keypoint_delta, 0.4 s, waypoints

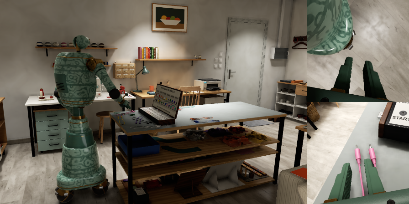R -249 552 2404, 45 65 62, 81 0 -59, 23. L -849 850 2471, -12 98 -15, -79 0 61, 20. Base. Camera 1404, 0 20 98, 100 -1 0

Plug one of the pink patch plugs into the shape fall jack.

R523531535502499499501499498 L500500500
